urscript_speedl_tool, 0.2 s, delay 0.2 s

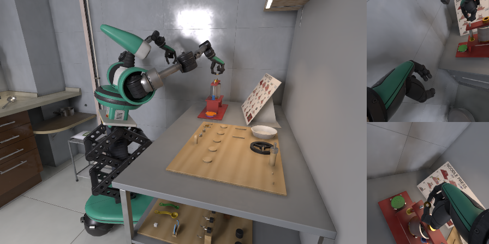R 244 194 1486, 1 100 0, 98 -1 21, 7, tips 18 30 107, 19 61 108, 7 45 65, -10 42 58, -22 41 52. L -94 119 1650, 5 100 3, -89 6 -45, 28, tips 16 -25 124, 24 -68 126, 6 -68 125, -10 -40 66, -22 -39 59. Base. Camera 447, 0 35 94, 100 0 0

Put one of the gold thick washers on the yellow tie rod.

speedl(in_tool([0.000, 0.000, 0.000, 0.00, 0.00, 0.00]), a=5) # right
rq_move(255) # right
set_thumb([0.000, 0.000, 0.000]) # right
set_index([0.000, 0.000, 0.000]) # right
set_middle([0.000, 0.000, 0.000]) # right
set_ring([0.000, 0.000, 0.000]) # right
set_little([0.000, 0.000, 0.000]) # right
speedl(in_tool([0.000, 0.000, 0.000, 0.00, 0.00, 0.00]), a=5) # left
rq_move(180) # left
set_thumb([0.000, 0.000, 0.000]) # left
set_index([0.000, 0.000, 0.000]) # left
set_middle([0.000, 0.000, 0.000]) # left
set_ring([0.000, 0.000, 0.000]) # left
set_little([0.000, 0.000, 0.000]) # left
set_base([0.000, 0.000, 0.00])
